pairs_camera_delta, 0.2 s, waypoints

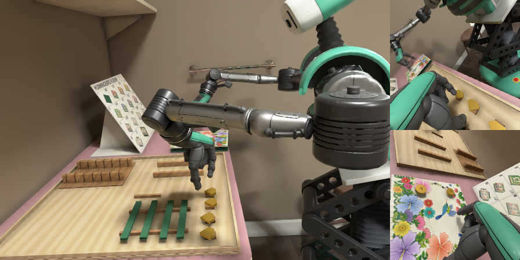R 24 -8 1330, 8 96 26, -74 24 -64, 72, tips 15 -12 123, 16 106 124, 6 43 75, -10 40 67, -22 39 60. L 21 112 760, 11 94 32, -50 33 -80, 27, tips 15 -18 124, 15 -76 125, 6 -43 74, -10 -40 66, -22 -39 60. Base. Camera 385, -7 -96 -26

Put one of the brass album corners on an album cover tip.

R: position x=+0 y=+0 z=+0 grip=+1 thumb thumb_x=+0 thumb_y=+0 thumb_z=+0 index index_x=+0 index_y=+0 index_z=+0 middle middle_x=+0 middle_y=+0 middle_z=+1 ring ring_x=+0 ring_y=+0 ring_z=+1 little little_x=+0 little_y=+0 little_z=+0 | L: position x=+5 y=+29 z=-19 rotation rx=-1.5 ry=+5.1 rz=+3.0 grip=+1 thumb thumb_x=+0 thumb_y=+0 thumb_z=+0 index index_x=+0 index_y=+0 index_z=+0 middle middle_x=+0 middle_y=+0 middle_z=+0 ring ring_x=-1 ring_y=+0 ring_z=+0 little little_x=+0 little_y=+0 little_z=+0 | base forward=+0 left=+0 turn_left=+0.0
